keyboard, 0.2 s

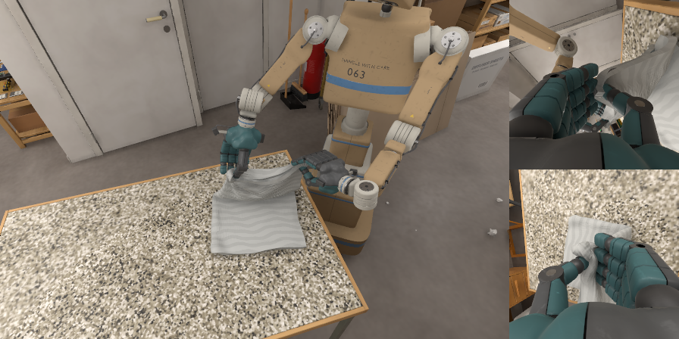R -93 814 742, -25 90 -37, -29 30 91, 3, tips 0 -18 178, 43 11 183, 14 11 183, -14 11 183, -43 11 183. L 165 808 772, -61 22 76, -10 94 -34, 0, tips 0 23 179, 43 -3 184, 14 -3 184, -14 -3 184, -43 -3 184. Camera 1049, -2 74 68, 100 3 0

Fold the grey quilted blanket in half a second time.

R> d4 f33 s21 k1 l3 x3 L> d6 f35 s26 q5 l5 x1
